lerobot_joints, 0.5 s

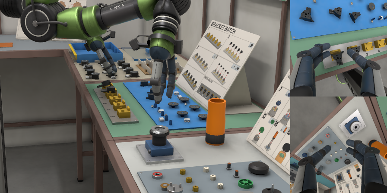R joints 29 -6 115 -42 -107 -99, 333 -441 993, 0 0 -100, 55 84 0, 38, tips 0 -28 145, 12 27 147, -12 27 147. L joints 43 -20 102 50 -112 28, 335 251 893, 44 -30 -85, -30 -94 17, 42, tips 0 30 145, 12 -29 147, -12 -29 146. Torso joints 778. Base. Camera 13 -1514 1311, 24 93 -28, 97 -25 2
{"right_j1.pos": 28.9, "right_j2.pos": -6.4, "right_j3.pos": 115.2, "right_j4.pos": -42.0, "right_j5.pos": -106.9, "right_j6.pos": -99.1, "right_grip.pos": 30, "right_thumb_x.pos": 0.0, "right_thumb_y.pos": -28.2, "right_thumb_z.pos": 145.5, "right_index_x.pos": 11.5, "right_index_y.pos": 26.9, "right_index_z.pos": 146.6, "right_middle_x.pos": -11.5, "right_middle_y.pos": 26.9, "right_middle_z.pos": 146.6, "left_j1.pos": 42.5, "left_j2.pos": -20.0, "left_j3.pos": 102.2, "left_j4.pos": 50.0, "left_j5.pos": -112.1, "left_j6.pos": 27.8, "left_grip.pos": 33, "left_thumb_x.pos": 0.0, "left_thumb_y.pos": 30.1, "left_thumb_z.pos": 145.0, "left_index_x.pos": 11.5, "left_index_y.pos": -28.8, "left_index_z.pos": 146.8, "left_middle_x.pos": -11.5, "left_middle_y.pos": -28.7, "left_middle_z.pos": 146.5, "t1.pos": 777.5, "forward.pos": 0.0, "left.pos": 0.0, "turn_left.pos": 0.0}

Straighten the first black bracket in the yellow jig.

{"right_j1.pos": 29.0, "right_j2.pos": -6.4, "right_j3.pos": 115.2, "right_j4.pos": -42.0, "right_j5.pos": -106.9, "right_j6.pos": -99.1, "right_grip.pos": 30, "right_thumb_x.pos": 0.0, "right_thumb_y.pos": -28.4, "right_thumb_z.pos": 145.5, "right_index_x.pos": 11.5, "right_index_y.pos": 27.3, "right_index_z.pos": 146.7, "right_middle_x.pos": -11.5, "right_middle_y.pos": 27.3, "right_middle_z.pos": 146.7, "left_j1.pos": 45.7, "left_j2.pos": -16.0, "left_j3.pos": 96.2, "left_j4.pos": 57.4, "left_j5.pos": -110.6, "left_j6.pos": 65.7, "left_grip.pos": 33, "left_thumb_x.pos": 0.0, "left_thumb_y.pos": 30.2, "left_thumb_z.pos": 145.0, "left_index_x.pos": 11.5, "left_index_y.pos": -28.7, "left_index_z.pos": 146.9, "left_middle_x.pos": -11.5, "left_middle_y.pos": -28.8, "left_middle_z.pos": 146.4, "t1.pos": 777.5, "forward.pos": 0.1, "left.pos": 0.1, "turn_left.pos": 0.0}
